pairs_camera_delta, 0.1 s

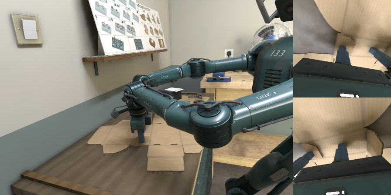R -14 136 854, 5 98 17, 13 -18 98, 0. L -19 164 738, 9 89 44, 8 -45 89, 0. Base. Camera 1165, -7 -96 -26

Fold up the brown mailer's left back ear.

R: position x=+2 y=+9 z=+1 rotation rx=-0.3 ry=+0.2 rz=-0.6 grip=+1 | L: position x=-4 y=-29 z=-23 rotation rx=-4.0 ry=+0.1 rz=+0.7 | base forward=+0 left=+0 turn_left=+0.0
